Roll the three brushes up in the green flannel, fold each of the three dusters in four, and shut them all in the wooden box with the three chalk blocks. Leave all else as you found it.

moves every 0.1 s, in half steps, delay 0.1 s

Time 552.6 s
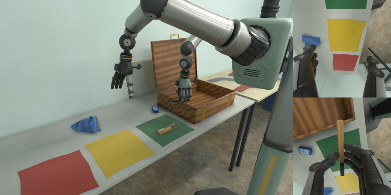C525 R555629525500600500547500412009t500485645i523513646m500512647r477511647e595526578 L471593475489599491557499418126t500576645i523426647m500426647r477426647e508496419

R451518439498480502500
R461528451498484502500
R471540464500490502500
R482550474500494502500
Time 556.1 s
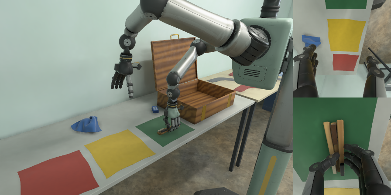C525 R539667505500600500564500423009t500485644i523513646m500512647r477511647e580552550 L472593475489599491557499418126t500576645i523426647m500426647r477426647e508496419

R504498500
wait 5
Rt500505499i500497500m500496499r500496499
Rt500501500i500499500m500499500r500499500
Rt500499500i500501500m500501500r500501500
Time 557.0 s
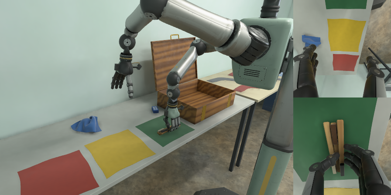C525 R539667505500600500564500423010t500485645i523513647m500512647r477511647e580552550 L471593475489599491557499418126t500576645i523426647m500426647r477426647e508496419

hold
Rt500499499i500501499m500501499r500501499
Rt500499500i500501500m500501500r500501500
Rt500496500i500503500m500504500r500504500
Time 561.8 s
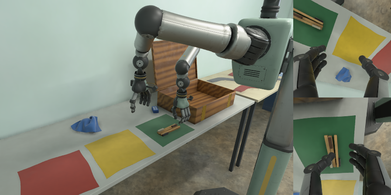C525 R551651506500600500564500423036t500472645i523526647m500526647r477526647e583543561 L492617478497600499446498416085t500554645i523451647m500451647r477451647e504511415

R508502500t500501500m500499500r500499500 L524522504502532498500t500491500i500505500m500505500r500505500e494530500
R508502500 L524522504502532498500i500505500m500505500r500505500
R508502500 L524522502500534498500t500498500i500505500m500505500r500505500
R508502502 L526522502500534498500i500504500m500504500r500504500
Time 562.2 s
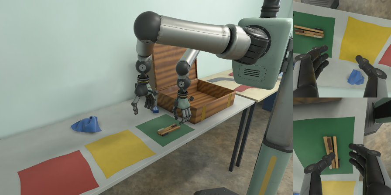C525 R553652506500600500564500423035t500473645i523526647m500525647r477525647e584544561 L496622479499600500426500433070t500545645i523457647m500457647r477457647e503515415

R506502502t500501500i500499500r500499500 L528522504500534500500t500497500i500504500m500504500r500504500
R506502500 L528522504500534500500t500496500i500503500m500503500r500503500
R508500500 L528522502500532500500t500495500i500504500m500504500r500504500
R508500500 L528524500500532500500t500495500
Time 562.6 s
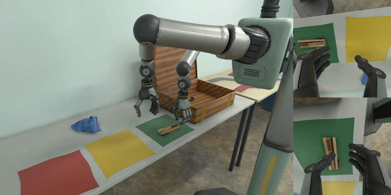C525 R553653506500600500564500423034t500473645i523525647m500525647r477525647e584544562 L501628480500600500411500454064t500543645i523461647m500461647r477461647e503518417

R508502500i500499500m500499500 L528524500500534500500t500495500e496526504
R508502500 L528522502500534500500t500488498i500507499m500507499r500507499
R508502500 L526522502500532500500t500498500i500503500m500503500r500503500
R508502500 L526522504500534500500t500499500i500501500m500501500r500501500e498524512
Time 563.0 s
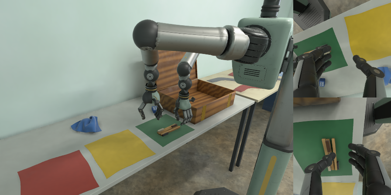C525 R555654506500600500564500423033t500474645i523524647m500524647r477524647e584545562 L507634480500600500402500481051t500535645i523466646m500466646r477466646e502522419

Rt500501500r500499500 L528524504502534500500t500496500i500502500m500502500r500502500e498530504
R506500502 L528524502502534500500t500499500i500501500m500501500r500501500e498524504
R506502500 L528522500500532500500t500497500e498516510
R508504500 L528522502500532500500t500492499i500505500m500505500r500505500
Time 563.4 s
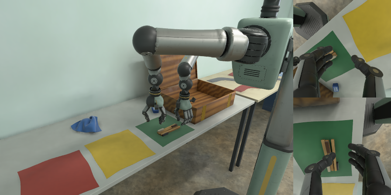C525 R556654506500600500564500423032t500474645i523524647m500524647r477524647e585545562 L513639481500600500400500506048t500533645i523468646m500468646r477468646e502527421

R508502500t500501500i500499500m500499500 L528524502500534500500t500497500i500503500m500503500r500503500
R508500502 L528522504500534502500i500501500m500501500r500501500
R508502500 L528524502500534502500t500495499i500503500m500503500r500503500
R508502500 L528524502500534500500t500499500e500524512
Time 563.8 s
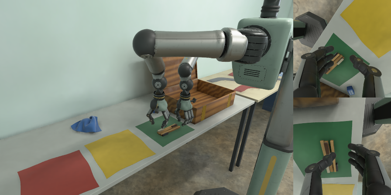C525 R557655506500600500564500423031t500475645i523523647m500524647r477524647e585546563 L517644481500600500404500528041t500529645i523471646m500471646r477471646e502529424

R508502500r500499500 L528522502500532500500t500497500i500502500m500502500r500502500e500532504
R508502500 L528522500500532500500t500500501
R508502500 L528524502502534500500t500498500i500503500m500503500r500503500
R508502500 L528524504502534500500t500497500i500502500m500502500r500502500
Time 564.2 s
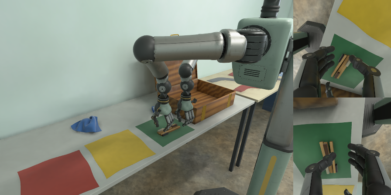C525 R558656506500600500564500423030t500475645i523523647m500523647r477523647e585546563 L523650481500600500414500551037t500527644i523473646m500473646r477473646e502535426

R508502500t500501500m500499500 L528522502500534500500t500491497i500505499m500505499r500505499
R508502500i500499500 L528522502500534500500t500498500i500501500m500501500r500501500
R508502500 L524522502500530500500
L518514500500518500500t500494499i500503500m500503500r500503500
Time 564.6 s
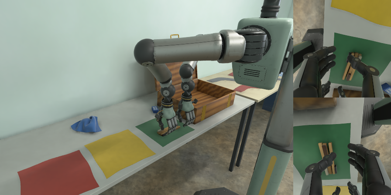C525 R559656506500600500564500423029t500476645i523523647m500523647r477523647e585547563 L528655481500600500430500571028t500522643i523476646m500476646r477476646e502538429

Lt500501501i500500501m500500501r500500501
Lt500499500
Lt500503501i500501500m500501500r500501500
hold
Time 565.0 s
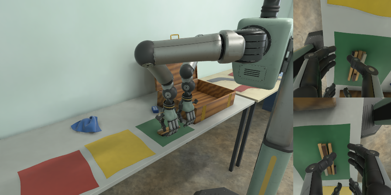C525 R559657505500600500564500423029t500476645i523522647m500522647r477523647e585547563 L530657481500600500436500577028t500522644i523477646m500477646r477477646e502539431

hold
L502498502
hold
L502496502
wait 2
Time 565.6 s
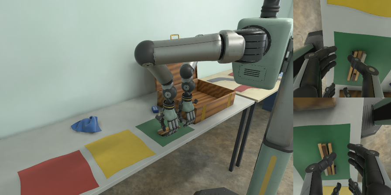C525 R559657505500600500564500423029t500476645i523522647m500522647r477523647e585547563 L530657482500600500436500577028t500523645i523478646m500478646r477478646e502539431

hold
R502510500 L502510500
R502522500 L504522500
R502526500e496512488 L504526500500502500500
R502524500500500500500 L504526500
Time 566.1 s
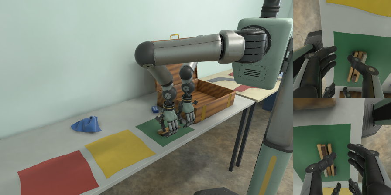C525 R559659506500600500564500423029t500476645i523522647m500522647r477523647e585549563 L530659482500600500436500577028t500523645i523478646m500478646r477478646e503541431

R502526500 L502524500e504528496
R502526498 L502524498e506534492
R502526500 L504526498
R502522500 L504524500
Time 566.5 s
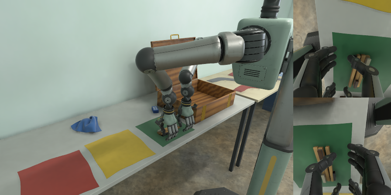C525 R559665505500600500564500423029t500476645i523522647m500522647r477523647e585552560 L530665481500600500437500577028t500523645i523478646m500478646r477478646e504546431

R502514500 L504514500
hold
hold
hold
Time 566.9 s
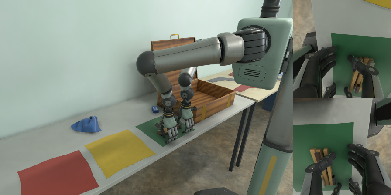C525 R559668505500600500564500423029t500476645i523522647m500522647r477523647e585554560 L530669481500600500437500577028t500523645i523478646m500478646r477478646e504549431

R502500500 L502498500
R502502500 L502500500
R504504500 L502504500
R504504500 L502504500
R502504502 L502504500
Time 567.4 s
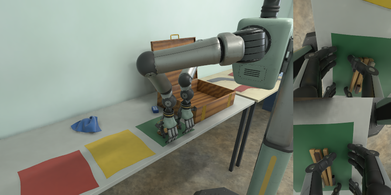C525 R559669505500600500564500423029t500476645i523522647m500522647r477523647e585554559 L530669481500600500437500577027t500523644i523478646m500478646r477478646e504549431

R502504502
R502504500 L504504500t500502501
R502504500 Li500500501m500500501
hold
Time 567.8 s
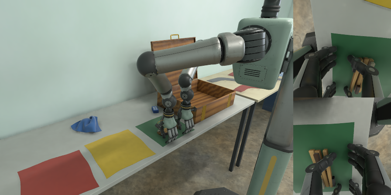C525 R559670505500600500564500423028t500476645i523522647m500522647r477523647e585555559 L530669481500600500437500577027t500523645i523478646m500478647r477478646e504549431

Lt500502501
Lt500502501
Rr500499500 L502504500
Lt500503501i500499500
Lm500499500
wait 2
Rt500501500i500499500m500499500r500499500 Lt500501500r500499500
Rt500505498i500497499m500497499r500497499 L502502500t500497499i500502500m500502500r500501500
Rt500509498i500495499m500495499r500495499 Lt500493498i500504499m500504499r500503499
Rt500509498m500495499 Lt500490497i500505499m500506499r500505499
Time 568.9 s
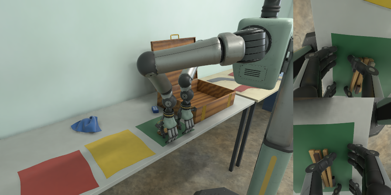C525 R559670505500600500564500423027t500477645i523522646m500522646r477521647e585555559 L530669481500600500437500577027t500523644i523478646m500478646r477478646e504549431

R504502500t500512496i500494498m500494498r500494498 L504504500t500486495i500507498m500508498r500507498
Rt500511496i500494498m500493498r500493498 Lt500487495i500507498m500507498r500507498
R504502500t500495502i500501501m500502501r500502501 Lt500492497i500505499m500505499r500505499
R504502500r500504502 Lt500498500i500502500m500502500r500502500
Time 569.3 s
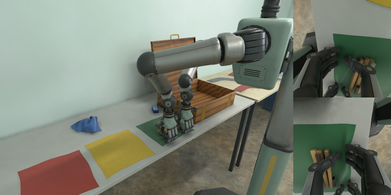C525 R559670505500600500564500423007t500490641i523515644m500514644r477514644e585555559 L530670481500600500437500577005t500509640i523486644m500487644r477485644e504550431

R502498500i500505503 L502498500t500502502r500501501
Rt500494502m500504502r500505502 Lt500502502i500501501m500500501
Rt500495502i500504502m500503502 Lt500501502m500501501r500501501
Rt500496502 Lr500501500
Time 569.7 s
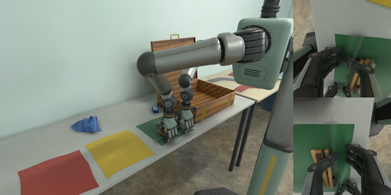C525 R559670505500600500564500423018t500482644i523517646m500518646r477518646e585555559 L530670481500600500437500577004t500509641i523487644m500488645r477486645e504550431

Rt500496501i500504501r500503501 Lt500498500i500502500m500502500r500502500
Rt500496501 Lt500499500i500501500m500501500
Lt500501501i500500501r500500501
Ri500503501 Lt500503502m500499501
Li500499501
Rm500503500 Lt500503502r500499501
Rr500501500 Lm500499501
Rt500500501i500499500m500498500r500498500 Lt500503501i500499501
Rt500504500i500495500m500495500r500495500
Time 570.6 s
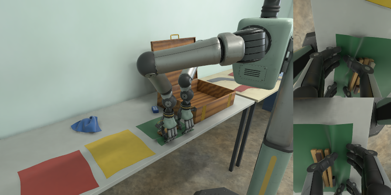C525 R559670505500600500564500423021t500480645i523519647m500519647r477519647e585555559 L530669481500600500437500577005t500511643i523489646m500489646r477488646e504550431

R504504502
Rt500505500i500495500m500495500r500495500
R504506500t500504500i500495500m500495500r500495500 Lt500502501
Rt500504500i500495500m500495500r500495500
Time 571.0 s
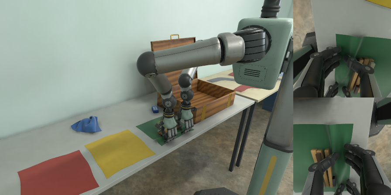C525 R559670505500600500564500423011t500484645i523513646m500513647r477513647e585555559 L530669481500600500437500577005t500512644i523489646m500489646r477488646e504550431

Rt500504500i500496500m500495500r500495500
R502504502t500504500i500496500m500495500r500495500
Rt500504500i500496500m500495500r500495500
Ri500496500m500495500r500495500
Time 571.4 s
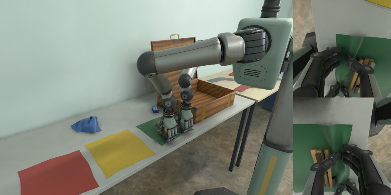C525 R559670505500600500564500423002t500488644i523509646m500508646r477508647e585555559 L530669481500600500437500577005t500512644i523489646m500489646r477488646e504550431

R504506502t500503500i500496500m500495500r500495500
Rt500504500i500496500m500495500r500495500
Rt500499500i500496500m500499500r500495500
R504506502i500496500
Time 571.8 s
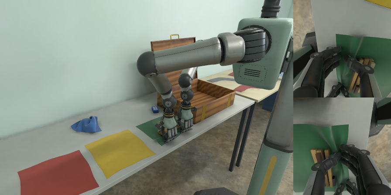C525 R559670505500600500564500423000t500489645i523504646m500506647r477503647e585555559 L530669481500600500437500577005t500512644i523489646m500489646r477488646e504550431

R504504502t500506498i500498499m500495498r500497499
Rt500515493i500494497m500490496r500494496
R504506502t500524488i500491495m500486494r500490494
Rt500524487i500491495m500485493r500490494
Rr500493496
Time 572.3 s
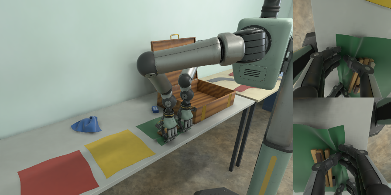C525 R559670505500600500564500423000t500491644i523496643m500506647r477496643e585555559 L530669481500600500437500577005t500512644i523489646m500489646r477488646e504550431

R504504500
Rt500517490m500484493
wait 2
Rm500482492r500497499
hold
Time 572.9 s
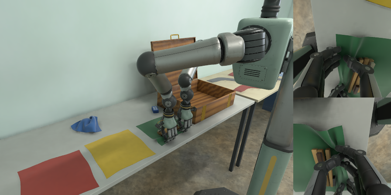C525 R558669505500600500564500423000t500499641i523492641m500508648r477492642e585555559 L530669481500600500436500577005t500512644i523489646m500489646r477488646e504550431

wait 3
R506504500 L502496500t500500501
R506502502 L502492500t500494498i500503499m500503499r500503499
R504500502 L502490500t500487494i500507497m500507497r500507497
R504496502i500499500 L502490500t500486493i500508497r500508497
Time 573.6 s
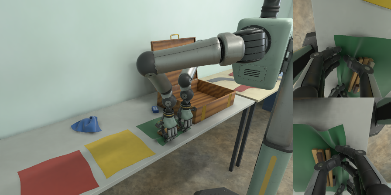C525 R559669505500600500564500423000t500500641i523492641m500509648r477490641e585555560 L530668481500600500436500577000t500508643i523491645m500491645r477490645e504549431

R504494500 L502490500t500494497i500503499m500503499r500503499
R502494500m500480491 L502492500t500504502i500496502m500498501r500497502
R500492500m500479491r500499500 L502494500t500514504i500489503m500493502r500490503
R502492502 L502494500t500510503i500493502m500497501r500494502
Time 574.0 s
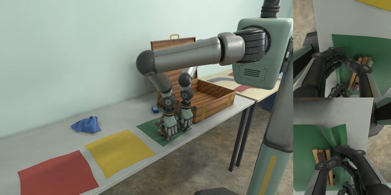C525 R559668506500600500564500423000t500500640i523491641m500510649r477490641e585554560 L530667481500600500436500577000t500506642i523493645m500490646r477492645e504548430

R502492502 Lt500510502i500493501m500494500r500493501
R502492502 L504496500t500504501i500498500m500498500r500498500
R502492500i500499500 L504494500t500506501i500495500m500495500r500495500
R502494500 Lt500508500i500493500m500493500r500493500
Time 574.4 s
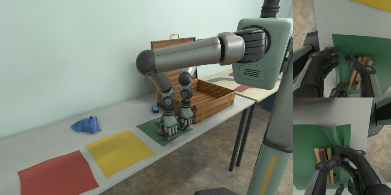C525 R559667506500600500564500423000t500501640i523491641m500510649r477489641e585553560 L530666481500600500437500577014t500516644i523485646m500485646r477485646e504548430

Rt500514492 Lt500511500i500490500m500490500r500490500
Rt500504498i500506503m500487494r500508503 Lt500509500
Rt500499500i500509504m500490496r500511504 L502498502
Rt500494502i500510505m500493497r500512505
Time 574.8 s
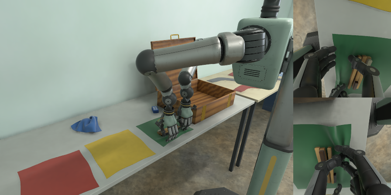C525 R558666506500600500564500423000t500499641i523495643m500510649r477494643e585553560 L530666481500600500437500577034t500526645i523476646m500475646r477475646e504547430

Rt500494502i500508503m500494498r500509503 Li500499500
Rt500496501r500505502
hold
Rm500496498
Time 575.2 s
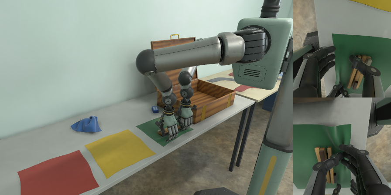C525 R558666506500600500564500423000t500494643i523502646m500508648r477502646e585553560 L530666481500600500437500577035t500528645i523475646m500475646r477475646e504547430

hold
L498504500498500500500t500497499i500501500m500501500r500501500
L494508500498500498500t500499500
L492512500498500498500t500498500
L492510500498500498500t500495499i500502500m500502500r500502500
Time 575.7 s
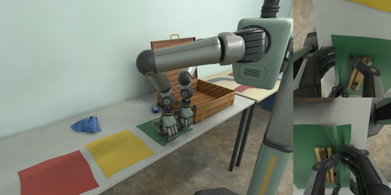C525 R559667506500600500564500423000t500494643i523503646m500507648r477502646e585553560 L529667481501600499436502577033t500526644i523476646m500475646r477475646e504548431

L496506500t500491498i500504499m500504499r500504499
Lt500500501i500500501m500500501r500500501
Lt500503501
Li500498501m500498501r500498501
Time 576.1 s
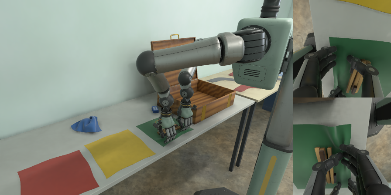C525 R558667506500600500564500423000t500494643i523503646m500507648r477502646e585553560 L528668481502600498437503577028t500522644i523477646m500477646r477477646e504549431

hold
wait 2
L502500500
L502504500
L504506500
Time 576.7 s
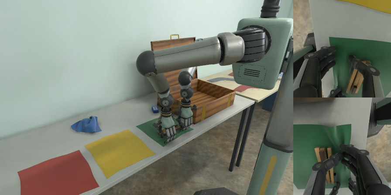C525 R558667506500600500564500423000t500494643i523503646m500507648r477502646e585553560 L528669481502600498437502577032t500525645i523476647m500476647r477476647e504549431

Rm500496498 L504506500
L504506500498500500500
hold
Lt500502501
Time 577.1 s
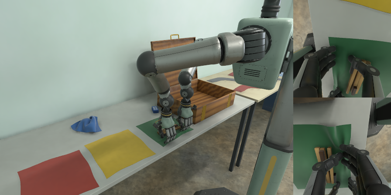C525 R559666506500600500564500423000t500494643i523503646m500507648r477502646e585553560 L528669482501600498436502577032t500525644i523476647m500475647r477476647e504549431

L504506498
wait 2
L504504498m500501499r500500499
Lt500503501
Lt500503502
hold
Lt500504502m500499501
Lr500500501
Lt500500501i500502500m500501501
Lt500495500i500506500m500505500r500504500
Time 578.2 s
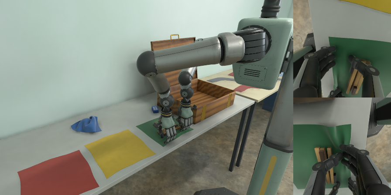C525 R559666506500600500564500423000t500494643i523503646m500507648r477502646e585553560 L528669481501600498436502577032t500525645i523476647m500476647r477476646e504549431

Lm500506500r500505500
Lt500495500i500506500m500506500r500505500
Lt500495500i500506500m500506500r500505500
R502498500 Lt500495500i500506500m500506500r500505500
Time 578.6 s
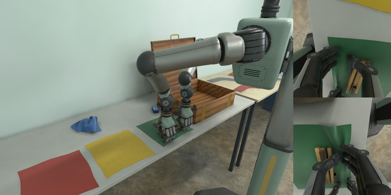C525 R559667506500600500564500423000t500494643i523503646m500507648r477502646e585553560 L528669482501600499436502577022t500521645i523482647m500482647r477480647e504549431

Li500506500m500506500r500505500
L504506496t500496501i500506500m500506500r500505500
Lt500496501i500506500m500506500r500505500
Lt500496501i500506500m500506500r500505500
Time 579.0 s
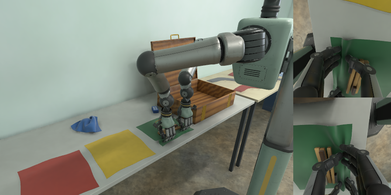C525 R558666506500600500564500423000t500494643i523503646m500507648r477502646e585553560 L528669482501600498437502577009t500516645i523490647m500489647r477486647e504549432

Lt500495500i500506500m500506500r500505500
Lt500495500i500506500m500506500r500505500
Lt500495500i500506500m500506500r500505500
Li500505500m500506500r500506500
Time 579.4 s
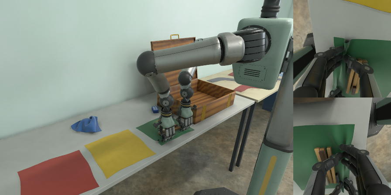C525 R558666506500600500564500423000t500494643i523503646m500507648r477502646e585553560 L528669482501600498437502577000t500512645i523496647m500494647r477491647e504549432

Lt500501500m500502499r500506500
L502506498r500506500
L502506498t500494498i500503499m500505498r500502499
Lt500485493i500507496m500510496r500506496
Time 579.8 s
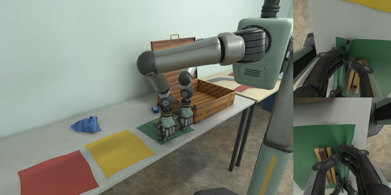C525 R558666506500600500564500423000t500494643i523503646m500507648r477502646e585553560 L528669482501600498437502577000t500512645i523500647m500495647r477498647e504549432

Lt500477488i500511494m500515493r500509494
Lt500475486i500511493m500517492r500509494
Li500507496
Lr500503499
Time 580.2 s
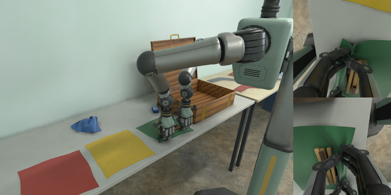C525 R558666506500600500564500423000t500494643i523503646m500507648r477502646e585553560 L528669482502600498437503577000t500510644i523509641m500494647r477506641e504549432

L504506496
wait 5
R502496502 L504500496
R500492502 L504496498
R498492504 L502492500502498502500
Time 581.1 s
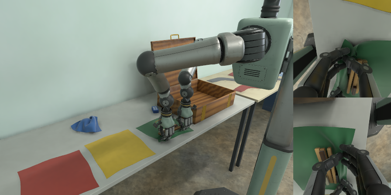C525 R558666506500600500564500423000t500494643i523503646m500507648r477502646e585552561 L528669481502600498437503577000t500509644i523510641m500493647r477507641e504549432

R500492504 L500486502
R500492504 L502486502t500478487
R500492504 L502486502
R500492504 L502486502
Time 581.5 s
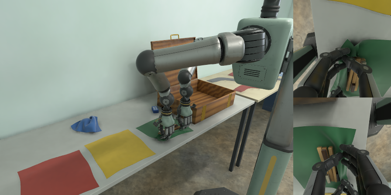C525 R558664507500600500564500423000t500494643i523503646m500507648r477502646e585551561 L528666482501600499436502577000t500509644i523510641m500493648r477507641e504548431

R500492504 L502486502502500502500
R500492504 L502488502
R500494502 L502488502
R500496502
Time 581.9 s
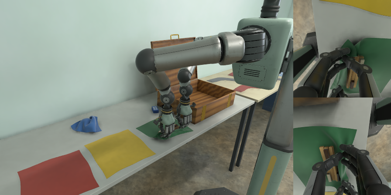C525 R557663507500600500564500423000t500494643i523503646m500507648r477502646e586550562 L528664482500600500436500577000t500509644i523510641m500493648r477507641e503546430

L502496500
R502498500
hold
hold
hold
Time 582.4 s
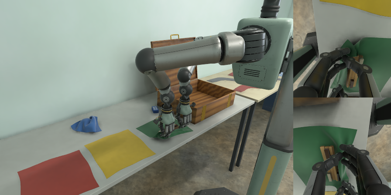C525 R557663507500600500564500423000t500494643i523503646m500507648r477502646e586550562 L528663482500600500436500577000t500509644i523510641m500493648r477507641e503546430

hold
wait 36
R498494506494500496500 L498494504496500496500
R494490510490500492500 L494488510490500492500
R494488512488500490500 L492486514488500492500
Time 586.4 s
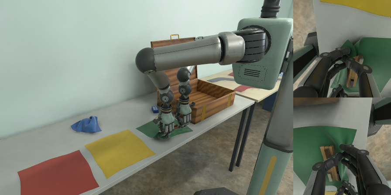C525 R556662508503600496564495423000t500494643i523503646m500507648r477502646e586550564 L527662483503600496436505577000t500509644i523510641m500493648r477507641e503545432

R494488512488500490500 L494488514488500490500
R492490512488500490500 L494488512490500490500
R492490510488500490500 L492488512490502490500
R492494512488500490500 L492492512488502492500
